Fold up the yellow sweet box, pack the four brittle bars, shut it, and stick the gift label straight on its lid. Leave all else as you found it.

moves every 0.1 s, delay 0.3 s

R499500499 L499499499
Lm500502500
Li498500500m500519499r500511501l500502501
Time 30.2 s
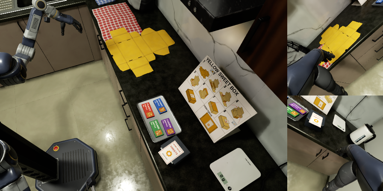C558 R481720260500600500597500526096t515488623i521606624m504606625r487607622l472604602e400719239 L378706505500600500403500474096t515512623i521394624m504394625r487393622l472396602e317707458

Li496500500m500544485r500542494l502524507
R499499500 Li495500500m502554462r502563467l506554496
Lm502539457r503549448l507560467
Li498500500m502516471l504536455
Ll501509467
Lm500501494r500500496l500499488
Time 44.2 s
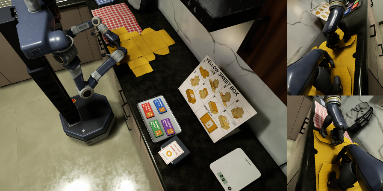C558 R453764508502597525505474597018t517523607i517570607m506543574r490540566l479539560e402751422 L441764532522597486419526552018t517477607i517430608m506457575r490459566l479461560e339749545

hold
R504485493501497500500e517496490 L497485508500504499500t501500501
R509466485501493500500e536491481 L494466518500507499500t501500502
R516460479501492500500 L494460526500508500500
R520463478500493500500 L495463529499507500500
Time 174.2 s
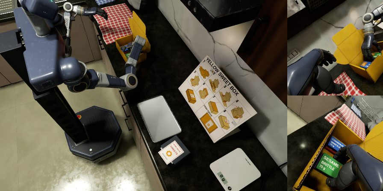C558 R475759511500600500456500590062t514508624i521584625m504584626r487585622l472583609e474719414 L419719553562579500421562500069t515494624i521410625m504409625r487409622l473408608e352746503

Rl500501500
hold
R499494499l500502499
R499485499
R500472499
R500460498
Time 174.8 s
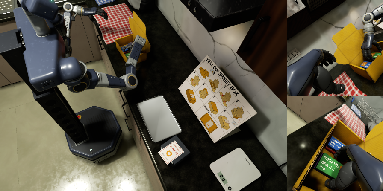C558 R475759511500600500456500590070t515504624i521589625m504590626r487590622l472590609e474719414 L419719553562579500421562500070t515496624i521410625m504411625r487410622l472409608e352746503

R501457494501502501500
R503462487503505501500
R507472477506508501500e507505475 L509495494500499497500
R510483468508511502500e503516462 L524487487501496491500
R511488463509513503500 L535481482502495488500
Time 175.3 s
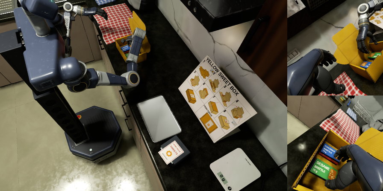C558 R475741509500600501458499591070t515504624i521589625m504590626r487590622l473588609e478714414 L419719553562579500421562500070t515496624i521410625m504411625r487410622l472409608e352746503

R512489462510514503500 L539479480502494487500
R511489464510514502500 L538480481502494486500
R511489467510514501500 L537481482502494486500
R512489471510514501500 L538481482501494486500
R513490476510513500500 L538481482501494486500
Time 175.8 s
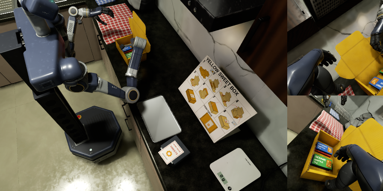C558 R481733492498598518480482596070t515504624i521589625m504590626r487590622l473588609e477723395 L436710547574566507434575495070t515496624i521410625m504411625r487410622l472409608e358750496

R514490483511512499500 L539482483502495486500
R515490489512512498500 L540484484502495487500
R515490495512511497500e482513491 L541489486501496490500
R515490499512511497500 L542494490501497493500
R516490500513511496500 L545500494501498496500
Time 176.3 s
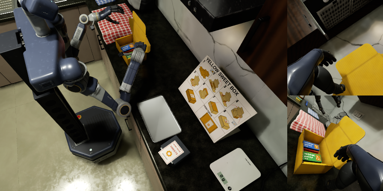C558 R489727481505592538505462592070t515504624i521589625m504590626r487590622l473588609e466735381 L458699538587545517455589492070t515496624i521410625m504411625r487410622l472409608e364752487

R516490501513511496500 L547504496
R516490501513511496500 L536503497
R516490501513511496500 L516501499
R516490501513511495500
R515489501513511495500
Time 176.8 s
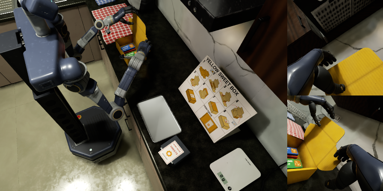C558 R499721481520580556520440578070t515504624i521589625m504590626r487590622l473588609e456742379 L482698535590538521463593492070t515496624i521410625m504411625r487410622l472409608e369750498

R516490503513511496500
R518492506512510497500 L500500500
R521495515508508497500
R526496526504504498500
R522498525502501499500
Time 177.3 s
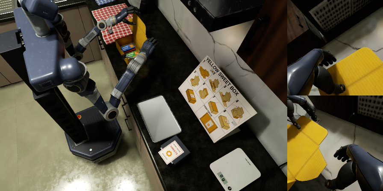C558 R509715483538563568529422555070t515504624i521589625m504590626r487590622l473588609e447747381 L484698535590537521464593492070t515496624i521410625m504411625r487410622l472409608e370749500

R510499513
R501498502
R498498498
hold
hold
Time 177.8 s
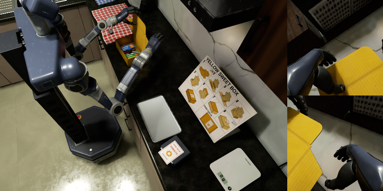C558 R519714493543558570530418549070t515504624i521589625m504590626r487590622l473588609e454744387 L485698535590538521463593492070t515496624i521410625m504411625r487410622l472409608e371749500

hold
R499501500
R499500500 L500499499
hold
hold
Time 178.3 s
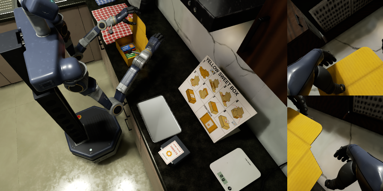C558 R519714493543557570530418549070t515504624i521589625m504590626r487590622l473588609e453744387 L484698535590538521463593492070t515496624i521410625m504411625r487410622l472409608e371749500

hold
L498507499
L496513498
L493510496e490502493
L490505494
L488504493
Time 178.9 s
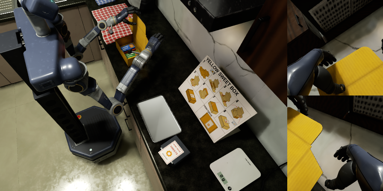C558 R519714493543558569530418549070t515504624i521589625m504590626r487590622l473588609e453744387 L484700535590538521463593492070t515496624i521410625m504411625r487410622l472409608e370750500

L486506492
L485508492i500502500
L485511492i500504501
L486515492500501499500l500501501
L489519493500501497500i500508501
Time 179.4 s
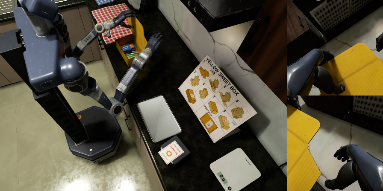C558 R519714493543558570530418549070t515504624i521589625m504590626r487590622l473588609e453744387 L479704532590537521464593492071t515496624i521408625m504411625r487410622l472409608e366751492

L493524495501500495500i500511501l500506502
L497529497501500494500i500514502
L500531499500501493500i500516502l500510504
L500525499501501492500i500512501l500508503
L500521500501500493500
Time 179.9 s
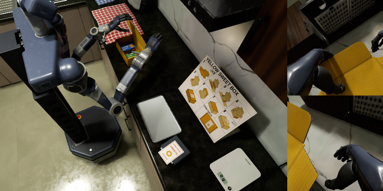C558 R518713493543557570530418549070t515504624i521589625m504590626r487590622l473588609e454744387 L471708527593530522470595494074t515496624i521402624m504411625r487410622l472402606e366752470

L499518500500500495500l500503501
L500512500500500498500i500506500
L499504501500500501500i500505500l500496499
L493493500499501508500
L487483502497503515500l500496499
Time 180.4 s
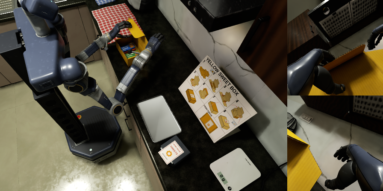C558 R519714493543557570530418549070t515504624i521589625m504590626r487590622l473588609e454744387 L471720527596517522483599496069t515496624i521413626m504411625r487410622l473413610e369750460

L488481519497506517500i499504500
L492483539498509515500i499503500
L495486548499511514500i499501500
L497487549499511514500e489487594
L499488547498509512500i500499500e490477584
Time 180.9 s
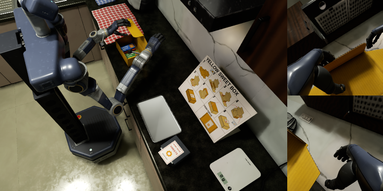C558 R519714493543557570530418549070t515504624i521589625m504590626r487590622l473588609e454744387 L467716529593533517467594495068t515496624i521414626m504411625r487410622l473409608e367752467

L501492546499508510500i500498500
L505498546500505506500i500496500
L511504545500502502500
L521507539
L527506530
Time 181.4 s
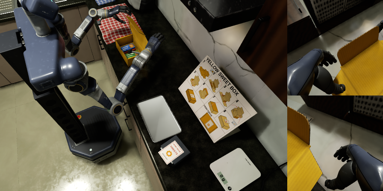C558 R519714493543558569530418549070t515504624i521589625m504590626r487590622l473588609e453744387 L466711556583555499445583501068t515496624i521414626m504411625r487410622l473408608e362744513

L519503516
hold
hold
L498499498
R498500499 L499500498
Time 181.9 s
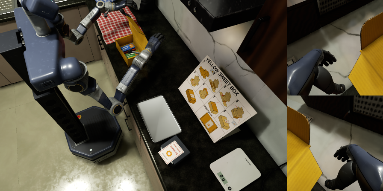C558 R519714493543558569530418549070t515504624i521589625m504590626r487590622l473588609e453744387 L476714575582557496443582502070t515496624i521411626m504411625r487410622l473408608e370734528

R494500501 L498500493
R489499503 L497500487
R487499504 L495499485e492504494
R487499503 L494498485e492504495
R487500501 L493499488
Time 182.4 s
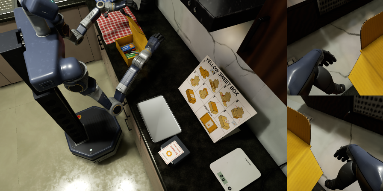C558 R518714494543558569530418549070t515504624i521589625m504590626r487590622l473588609e453744388 L475714574582557497443582502070t515496624i521411626m504411625r487410622l473408608e370735527

R488500498 L492500490
R487500497500501500500 L491500490500499501500
R485500497500502500500 L490500489500498501500
R483500497501503500500 L489499487500497500500
R481500498501504500500 L489499484500496500500t503500500
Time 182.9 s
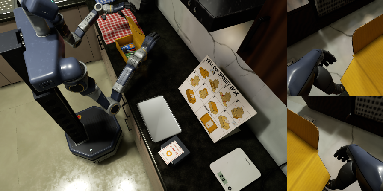C558 R511714495543558569530418549070t514504624i521589625m504590626r487590622l473588609e448747389 L472714567582557498443582502070t514496624i521411626m504411625r487410622l473408608e366738523

R480500500500504501500t505501500 L490500482500496500500t505499501
R479500503500504501500t508502501 L492500480499496500500t508497501
R480500505501504500500t509503501 L495500479499497499500t510496501
R483500507501503500500t508503501 L497500479499497499500t510496501
R485499509501504500500t506503500 L499498480500497500500
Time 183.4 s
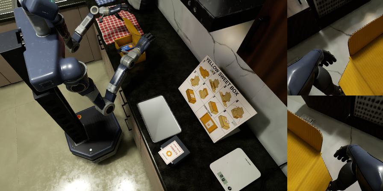C558 R503714493547558566533418548072t509502624i521589625m504590626r487590622l473588609e439750391 L466714562582558504442582499072t509499624i521411626m504411625r487410622l473408608e362743515

R487498510501504501500 L502497482500496500500t505498500
R490498512500503500500 L505498485
R495500513 L508500487t503498500
R499505513501500500500 L511505491t502498500
R502509510t502501501 L511509494t501499500
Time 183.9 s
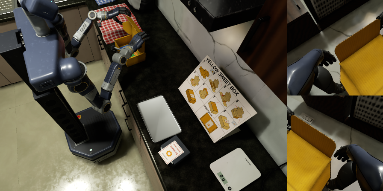C558 R495714497551558564536418545070t517505624i521589625m504590626r487590622l473588609e434751394 L465714552582557509443582494069t517495625i521411626m504411625r487410622l473408608e362748504

R502507506 L507508497i501500500
Rt501500501 Lt501500500
R500501500t501500500 Lt501500500
Ri500499500 Lt501501500
R499501499t500502500i500498500m500499500r500494500l499498500 L499500498t500501500i500500499
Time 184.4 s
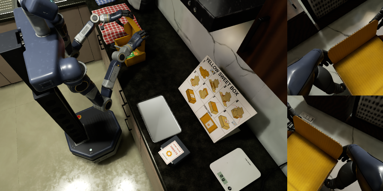C558 R494716503552557563536418544069t517505625i521590625m504590626r487590622l473588609e435750397 L470716549582557509443582494068t517494624i521411626m504411625r487410622l473408608e363749502

R492502495503501498500t499507500i500495500m500498499l499498500 L492502496500500497500
R485504491506501495500t500509500i500495500m500497499l499500499 L485504493501500493500
R481505488507500494500t501505500i500497500m500499500 L480505490501500491500
R480506487507500494500t502504500i500495500m500497500r500497500l499500498 L478505489501500490500t502501501i500501501
R479507487507500494500t502502500m500497500r500496500l499499498 L478507489501500491500
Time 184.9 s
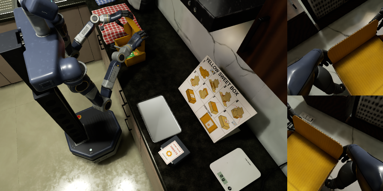C558 R493717502553556564536417543067t515506625i521588625m504589625r487585622l473584611e433751395 L469717548583556509445583494069t515495624i521410625m504411625r487410622l473408608e363749500

R477509487506500495500t502500500 L478509489500500493500t502501500
R476512487504499497500t502499500i500497500 L477512488500500496500t502502500r500502500l500502501
R475515487i500498500 L476514487500501498500t501495500i500504500m500502500r500506500l500506501
R474517487500500500500t502498500 L475517486500501500500t501487500i499508500m500504500l500505501
R474518488498500502500 L475519486499500503500t502482499i499510500m500505499l500503500
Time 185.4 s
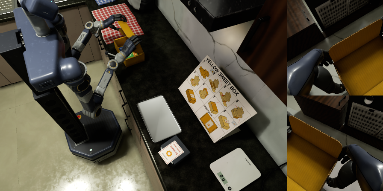C558 R483720496559542569527409532060t513511625i521586625m504585625r488581622l472582609e419753385 L457720543591541510459591496070t514496625i521410626m504411625r487410622l473408608e366753478

R475520488496500504500t502500500i500498500m500499500r500498500l500498500 L477521486499500507500t502491500i500507500m500502500l499498499e516494474
R477522489494500505500t502498500i500503500m500503500r500507500l500508500 L479523487499501509500t502495500i500510500m500505500r500507500l499503498
R480524491493500506500t502495500i500505500m500505500r500510500l501507500 L481525488499501510500t501499500m500506500r500509500l499505498
R483525493493500506500t502495500l501505500 L484525490499501510500t500513500i501495500m500495500r500493500l499492498
R489516495t500497500 L490516494t500514500i501491500m500492500l500490499
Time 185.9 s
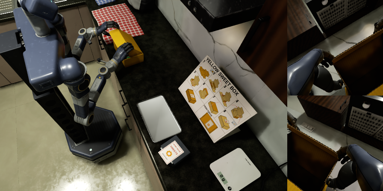C558 R469730489557544569528410534061t513509624i521584625m504584625r488580622l472581609e410751372 L444730536590543510457590495052t514483624i520415625m504415625r487416622l474417611e374750460

R496508498498500502500t500489500l500501500 L496505498500500503500i501491499m500492500
R504496501497501503500t501482500l500502499 L503492503500500504500l500498499
R510485502495501505500t501479499 L507480507499500506500i500499500l499497499
R512478502494500505500t500480499 L508475508499501507500i500502500
R511474502494500504500t500496499 L508475509500501508500i500503501m500501500l500499500
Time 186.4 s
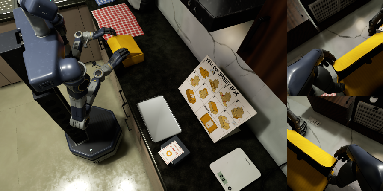C558 R462738485554554565534416542055t514519624i521589625m504589625r487590622l473589609e407749367 L437740531583554509446584494069t515494625i521409625m504411625r487411622l473411609e377748455

R508475501494501505500t500504500 L510478512501505509500
R505476500494501506500t500507501l499504499 L511482516501510510500
R503479501493501506500 L512487518501512511500i500501500
R502481501493502506500 L512489519502513511500
R502481499494502506500 L512489518502513511500e487478573
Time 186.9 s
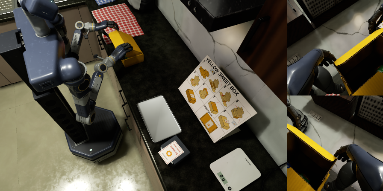C558 R467728486549565558542424549074t515500624i521589625m504589625r488590622l473588610e414752377 L442729536575566506434575496071t515496624i521410626m504410625r487411622l472408608e368752472

R503482499494502505500 L513488517502513511500e493472567
R503483500494503505500 L513490516502513511500
R501485501494503505500 L514491515503514511500
R500489503495502505500 L517495510504514510500
R499491504496502505500 L520499504505513509500
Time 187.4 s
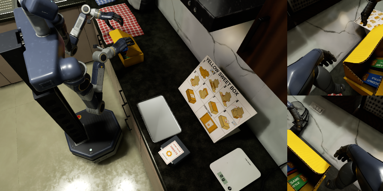C558 R469718487543577547552436557070t515504625i521589625m504589625r488590622l472592608e426752393 L448723547558581490420558516070t515496624i521411626m504411625r487411622l473409608e359744513

R497493506496502504500 L522504498506513509500
R496495507496502504500 L524507494507514509500
R495498509497502504500 L526509493507514508500
R495499510497502503500 L526510492507514508500
R495499510497503503500 L526510491508514508500
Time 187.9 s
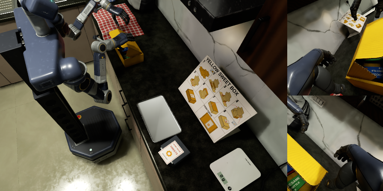C558 R469713489538585538559447560070t515504625i521589625m504589625r488590622l472592608e435747408 L458723551537592484418540541070t515496624i521411626m504411625r487411622l473409608e367727535

R494499510497503503500 L526510491508514508500
R494500509497502503500 L526510492507514508500
R494500510497502504500 L526510492507514508500
R494500510497502504500 L526510491508514508500
R493500511497502503500e505490514 L525512489507513507500
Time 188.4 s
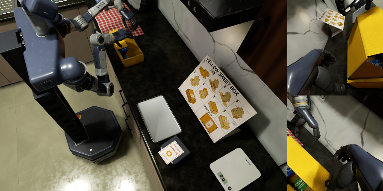C558 R466713495534589530566455560070t515504625i521589625m504589625r488590622l472592608e437743418 L472729548517598489428520566070t515496624i521411626m504411625r487411622l473409608e384714542

R493501514497503503500 L522518483505509505500
R492503517497503504500 L518525475504506503500e519500489
R490504520497502504500 L514531469e510511489
R490505520498502504500 L510532468
R493503512 L505520478500500500500
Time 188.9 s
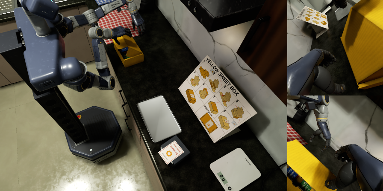C558 R462713502529593523571463560070t515504625i521589625m504589625r488590622l472592608e439737427 L485737543501600498445502583070t515496624i521411626m504411625r487411622l473409608e404703540

R497501503500500501500 L502506491
R500499499500500500500
L499499499
R499500498 L498499499
R495503497500502500500 L495500496500501500500
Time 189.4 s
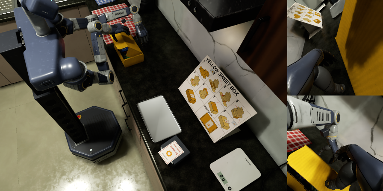C558 R458716510524595519575469559070t515504625i521589625m504589625r488590622l472592608e437733433 L490749532500600500447500585070t515496624i521411626m504411625r487411622l473409608e407708536

R493507497500504500500 L491500492500502500500
R495514498499503501500 L489501491500502500500
R500519500498501502500 L489501492500502500500
R504518501500500501500 L494500495
R507515501502500498500 L498500497500501500500
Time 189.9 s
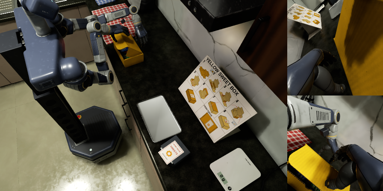C558 R457717509525595518576469557069t515505625i521589625m504589625r488590622l472592608e436733433 L489749530500600500448500586070t515496624i521411626m504411625r487411622l473409608e405710536

R507514501504500495500
R507513501505500493500
R508514502505500493500
R510516503
R509518503498500503500t499504500
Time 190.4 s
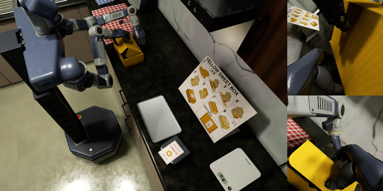C558 R459726510526595519576468556072t515503624i521589625m504589625r488590622l472592608e435738427 L486750528500600500450500587070t515496624i521411626m504411625r487411622l473409608e403712536

R506518502494500508500
R501516499497500504500t499505500
R498514497502500498500t499506500
R498509497
Rt500506500
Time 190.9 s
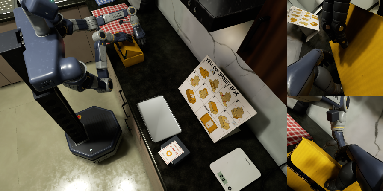C558 R463735512526595518577468556073t515501624i521589625m504589625r488590622l472592608e436740424 L486750528500600500450500587070t515496624i521411626m504411625r487411622l473409608e403712536

hold
hold
Rt500505501
Ri500498501
R501500499496500506500 Li500500499
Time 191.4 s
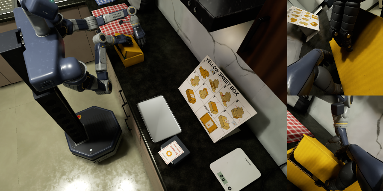C558 R462739512527594520576466556071t515504624i521590625m504590625r488590622l472592608e435742421 L486750528500600500450500587070t515496624i521411626m504411625r487411622l473409608e403712536

R500501499491500512500
R499503499489500514500
R498506498490500514500i500496500m500499501
R498509498492500512500
R497510498493500509500t499504500m500498501 Li500499501
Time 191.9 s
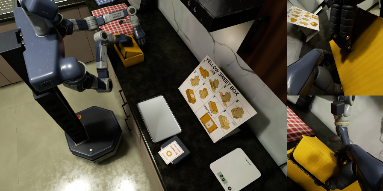C558 R462738512520597514578476557072t515504625i521591626m504590625r488590622l472592608e435740424 L486750528500600500450500587070t515496624i521411625m504411625r487411622l473409608e403712536

R497511497495500506500
R498512497497499504500
R498508498i501500500
R498502498t500498500i500502500m500496500
R498491498500500500500t500497500 Li500501500
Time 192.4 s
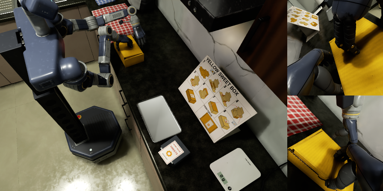C558 R460742511502600501581497559069t515506625i521588626m504591625r488590622l472592608e436736429 L486750528500600500450500587070t515496624i521410625m504411625r487411622l473409608e403712536

R498481498501500499500t501496500
R498482498502500498500m501500500
Rm500501500
Rm500502500
R500500499
